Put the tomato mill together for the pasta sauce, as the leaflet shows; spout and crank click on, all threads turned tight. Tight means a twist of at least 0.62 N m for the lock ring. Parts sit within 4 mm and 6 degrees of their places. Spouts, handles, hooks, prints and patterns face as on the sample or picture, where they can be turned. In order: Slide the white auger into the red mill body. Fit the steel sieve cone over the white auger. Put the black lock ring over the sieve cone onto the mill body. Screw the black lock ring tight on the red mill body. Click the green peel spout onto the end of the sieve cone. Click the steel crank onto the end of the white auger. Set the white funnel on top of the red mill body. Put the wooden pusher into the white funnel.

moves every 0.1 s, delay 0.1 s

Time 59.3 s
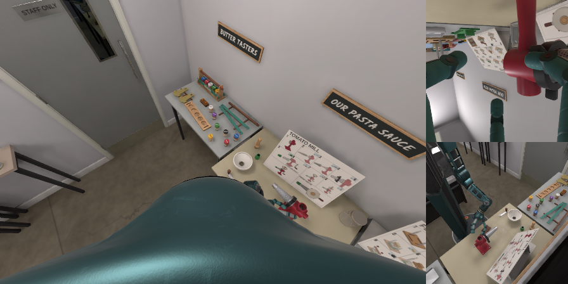C560 R589716267591535476540446574078t500452652i539523652m458524652e508647253

Ri504502500
hold
R499500501i504503500
R494500508
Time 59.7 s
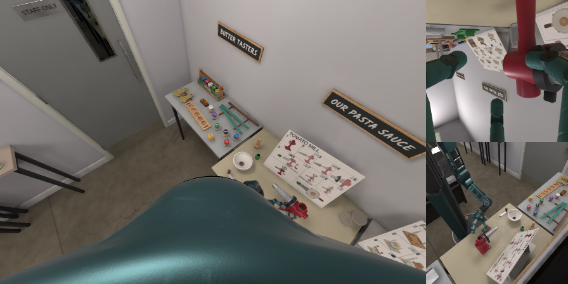C560 R589716267591535476540446574079t500452652i540523652m458524652e508647254

R489498513i504503500
R492482510i504502501
R499466505i500500501
R511464509i498499500
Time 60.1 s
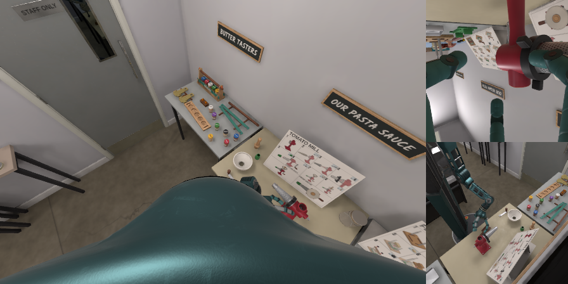C560 R585710271590535476540446574082t500452652i544526653m458524652e506647253

R522471516
R528485521
R527498519
R521502506
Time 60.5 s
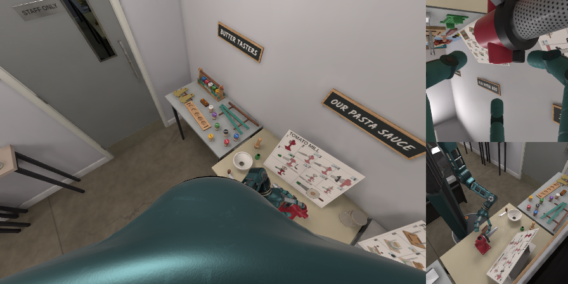C560 R595701278590535476540446574080t500452652i542524652m458524652e510647257

R514501490
R499498483
R487496483
R482500485
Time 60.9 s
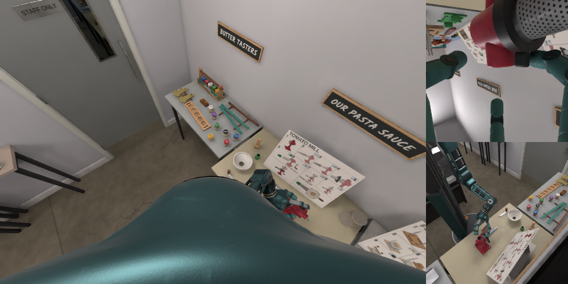C560 R598701275590535476540446574081t500452652i543525652m458524652e512646258

R483504487i498499500
R489504493i497498500
R495501497i496498500
R498500499
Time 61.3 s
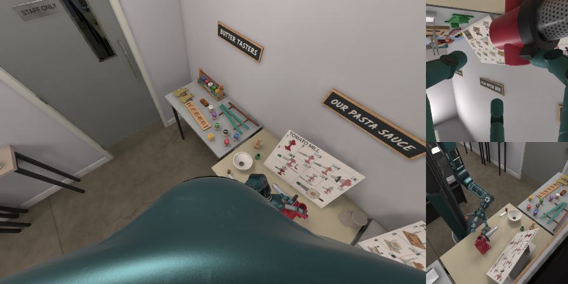C560 R593702270591535476540446574082t500452652i544525653m458524652e506648252

Ri496497499
R498501499i495497499
R495504496
R491509493i495497499
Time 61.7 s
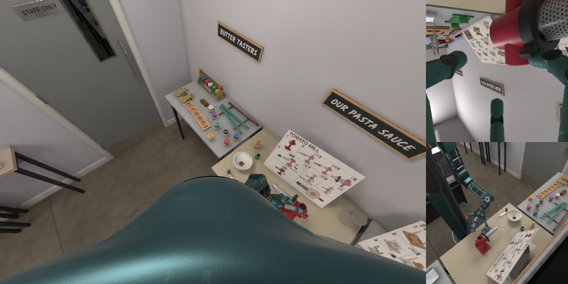C560 R593702270591535476540446574081t500452652i543525652m458524652e506648252

R490512492
R491512493
R494508495
Ri496498500
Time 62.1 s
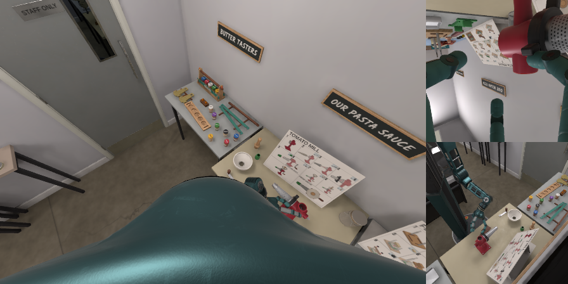C560 R590706268591534476540445574080t500452652i542524652m458524652e505648250

hold
hold
R496507496
R496511495
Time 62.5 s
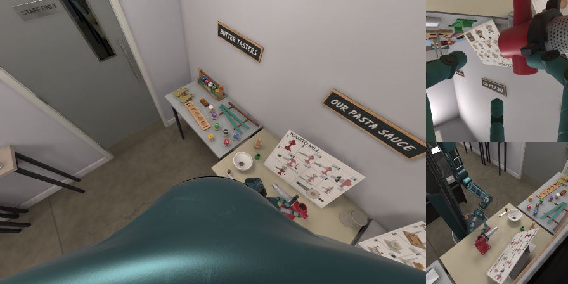C560 R589706268591534477540445573080t500452652i541524652m458524652e504648250

R496509495
Ri498499500
hold
hold
R498503496i499499500
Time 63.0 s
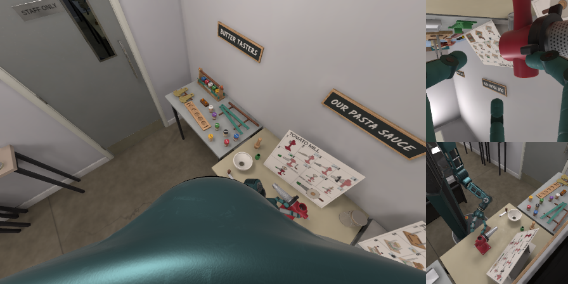C560 R589708268591534477539444573079t500452652i540523652m458524652e505648250

R498501498
R497498501i499500500
R496494505
R492489509i501500500
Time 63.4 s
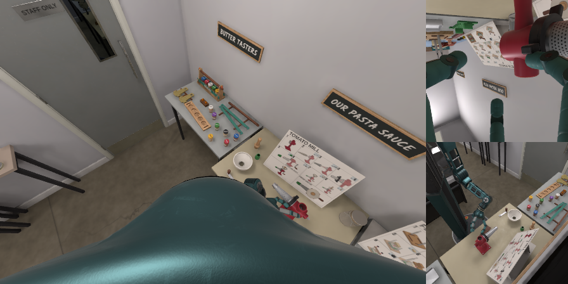C560 R589707268591535476540445573079t500452652i540523652m458524652e504648250

R486486513498498500500i501501500
R480487516496495500500i502501500
R475489518494491500500
R472492521491485500500
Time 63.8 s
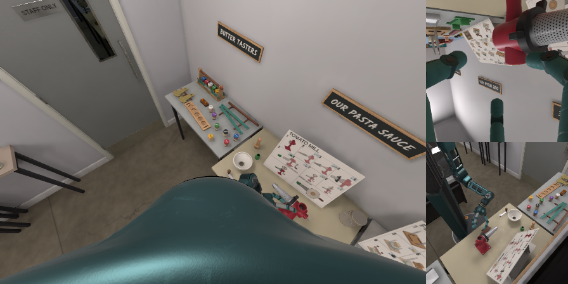C560 R581701274592535480536449578079t500452652i541524652m458524652e501648247

R470496523488480499500
R469499525485477498500
R468500525484475498500
R468500524484475497500
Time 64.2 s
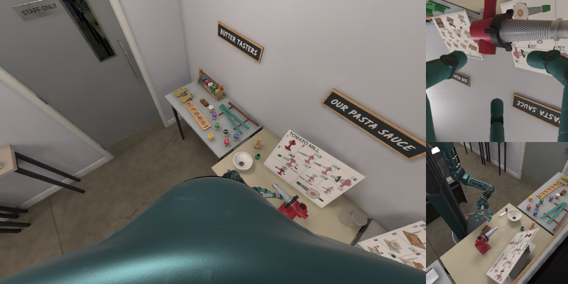C560 R570699284595532499513463592080t500452652i542524652m458524652e499648243

R468499524484475496500
R467499523483475496500
R466499522483475496500
R466499521483475496500
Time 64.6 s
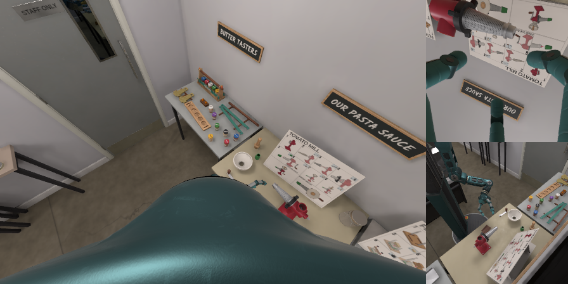C560 R555699296591531527476488596080t500452652i542524652m458524652e499648239

R465499521483475495500
R463499522482476495500
R462499521481476496500
R461500521481476496500
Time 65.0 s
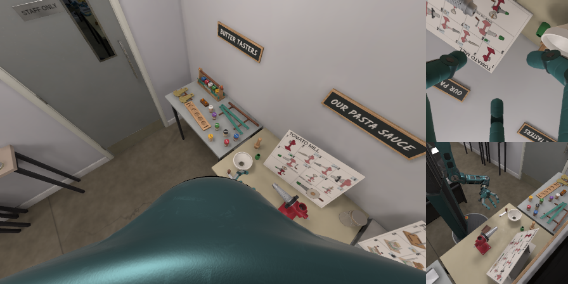C560 R539699306579535550442516580080t500452652i542524652m458524652e501648237

R460501521481477496500
R458500521481477497500
R457501521481477497500
R457502521481477497500
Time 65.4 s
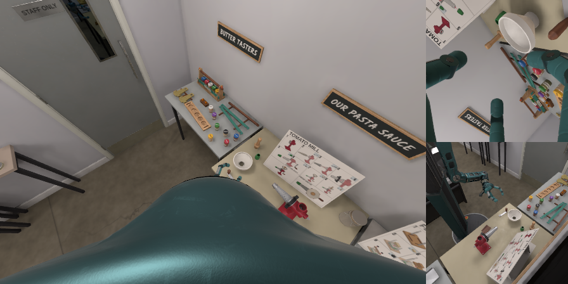C560 R520699316561549563421538547080t500452652i542524652m458524652e502648237

R456501522480476498500
R456501521481476498500
R456501521482476497500
R455501521483475497500
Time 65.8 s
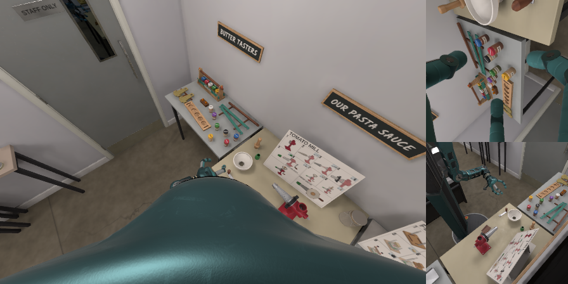C560 R500700325540566564413550503080t500452652i542524652m458524652e501648241

R455501521484474496500
R456501520485474496500
R456502520485474495500
R455502520486473494500
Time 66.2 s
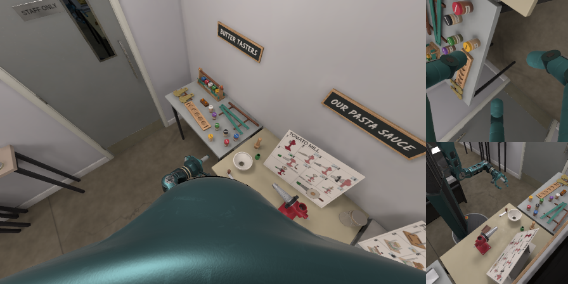C560 R480701334521579557424550459080t500452652i542524652m458524652e496648246

R455502520486473494500
R455502519487474493500
R456502519488474493500
R461502517490477493500
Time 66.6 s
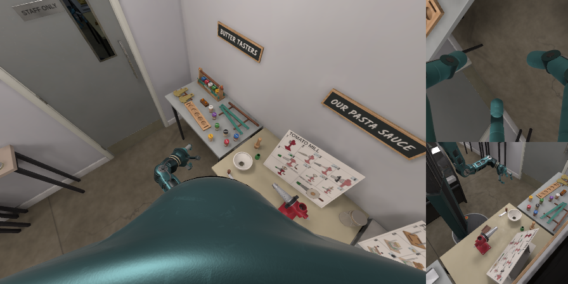C560 R459702343509589545453543423080t500452652i542524652m458524652e489647255

R468501514492481494500
R476500509494486496500
R485499506496491498500
R493499503499495499500
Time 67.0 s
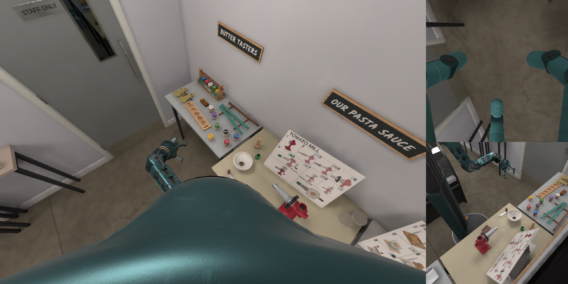C560 R444703349506594534483535408080t500452652i542524652m458524652e480644264

hold
hold
hold
hold
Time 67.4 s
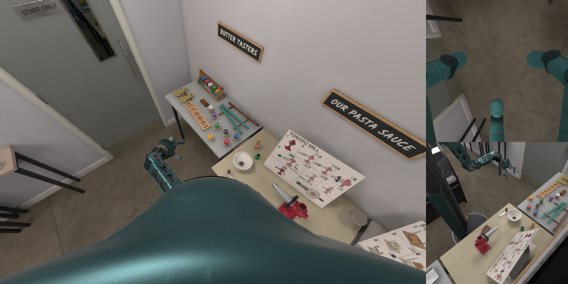C560 R443703350505594534486534407080t500452652i542524652m458524652e480644265

hold
hold
R501501499
R501501499499500500500
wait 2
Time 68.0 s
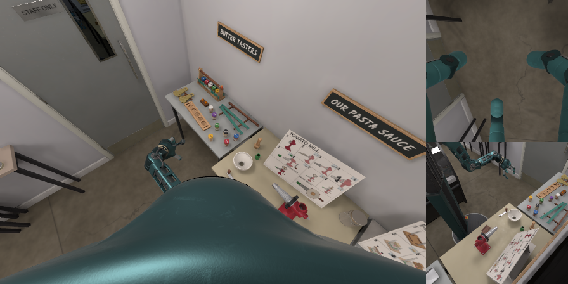C560 R443703350505594534486534407080t500452652i542524652m458524652e480644265

hold
B500500498
B501500491
B502500480
B503500469
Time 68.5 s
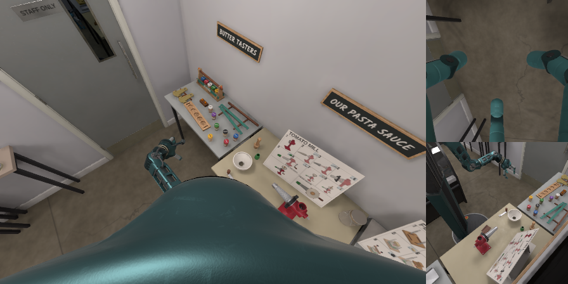C560 R443703350505594533486534407080t500452652i542524652m458524652e480644265

R501500501 B505500460
B506500451
R501500501 B506500443
B506500437
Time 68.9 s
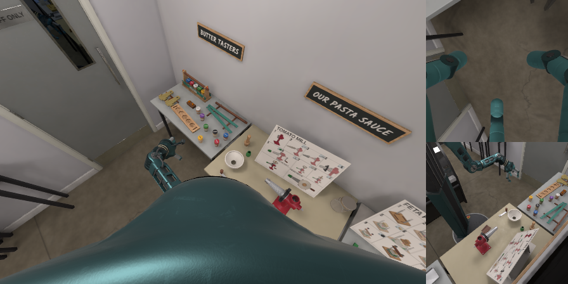C560 R443703350505594533486534407080t500452652i542524652m458524652e480644265

R501500500 B508500431
B508499426
B508499423
B509499421
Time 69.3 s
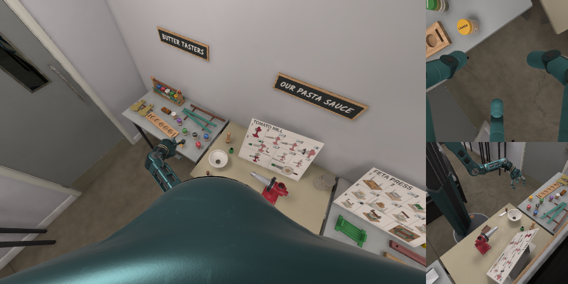C560 R443703350505594533486534407080t500452652i542524652m458524652e480644265

B509499421
B509499421
B508499424
B508499428
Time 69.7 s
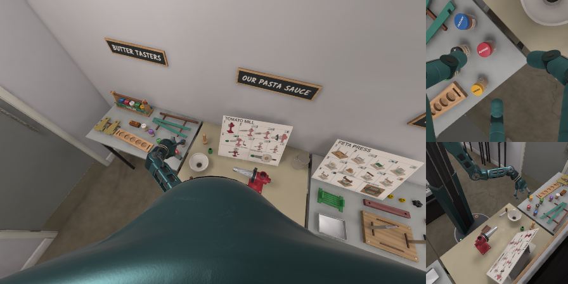C560 R443703350505594533486534407080t500452652i542524652m458524652e480644265

B507499433
B507500439
B506500446
B505500454
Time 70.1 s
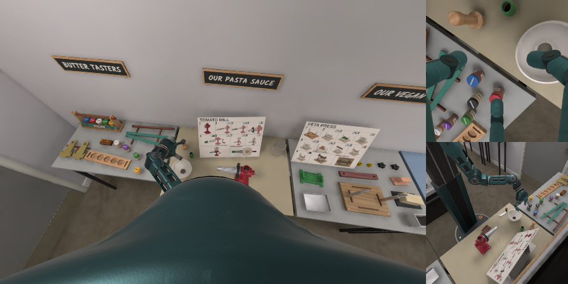C560 R443703350505594533486534407080t500452652i542524652m458524652e480644265

B504500462
R499500499 B503500472
B502500483
B501500493
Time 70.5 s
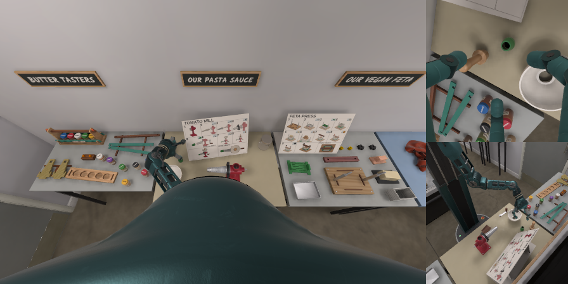C560 R443703350505594533486534407080t500452652i542524652m458524652e480644265

R499499499
hold
R500500500
hold
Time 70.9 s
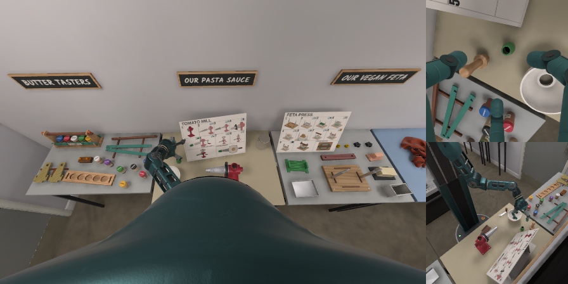C560 R443703350505594533486534407080t500452652i542524652m458524652e480644265

hold
hold
R500504500e500504500
R500511500e500511500
R500518500e500518500
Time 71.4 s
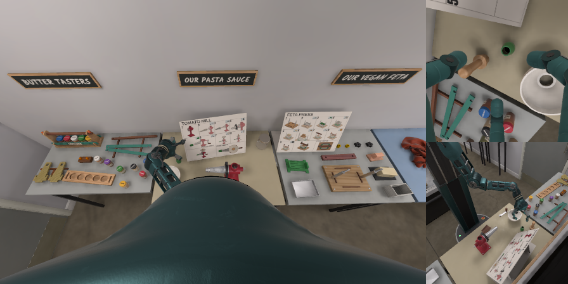C560 R443703350505594533486534407080t500452652i542524652m458524652e480643265

R500524500e500521500
R500526500e499521501
R500522500e500520500
R500520500e500520500
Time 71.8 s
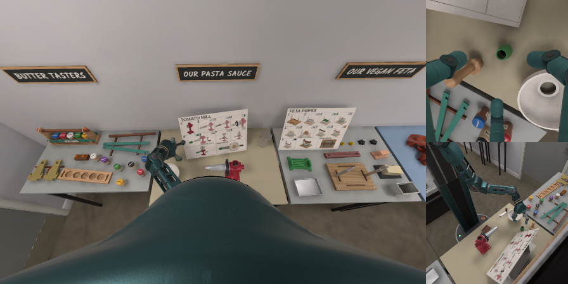C560 R443705350505594533486534407080t500452652i542524652m458524652e480642265

R500520500e500520500
R500519500e500520500
R500516500e500520499
R500511500e501518499
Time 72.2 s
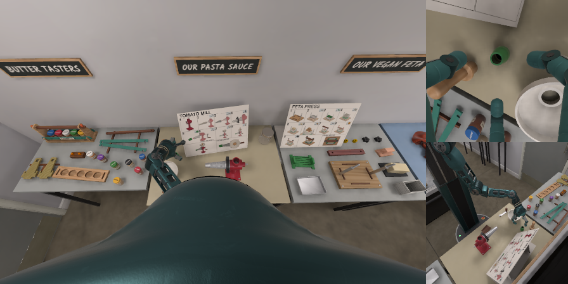C560 R443705350505594533486534407080t500452652i542524652m458524652e480642265

hold
hold
hold
hold
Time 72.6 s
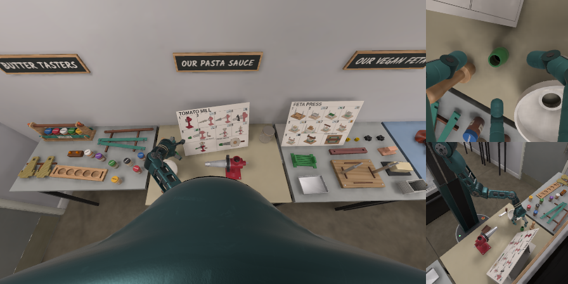C560 R443703350505594533486534407080t500452652i542524652m458524652e480644265

hold
R500506503t500504500i496498500m504498500
R499513506t500505500
R498522509t500505500i496498500m504498500
R499528510t500505500i496498500m504498500
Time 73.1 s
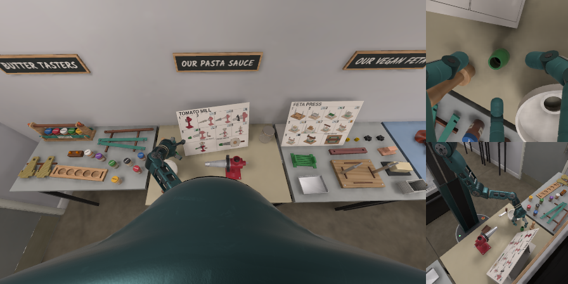C560 R443707352505594533486534407073t500455652i539522652m461522652e478642268

R499527508501501500500t500505500i496498500m504498500
R499523505t500505500i496498500m504498500
R499516502t500505500i496498500m504498500
R500509500t500505500i496498500m504498500
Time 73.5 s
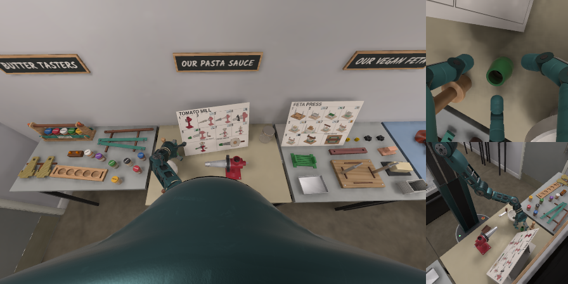C560 R442718354506594534485534407063t500461653i535520652m465520652e473638274

R501504499t500505500i496498500m504498500
Rt500505500i496498500m504498500
R500500500t500505500i496498500m504498500
Rt500505500i496498500m504498500
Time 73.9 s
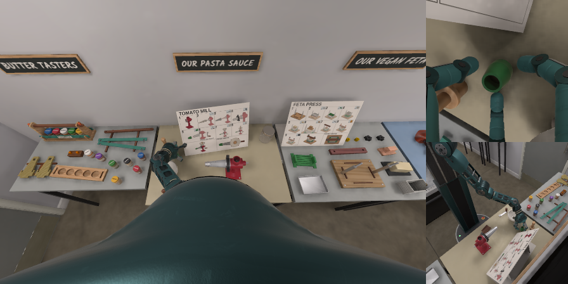C560 R442720354506594534485534407053t500467652i531518652m469518652e473638275

Rt500505500i496498500m504498500
Rt500505500i496498500m504498500
Rt500505500i496498500m504498500
Rt500505500i496498500m504498500
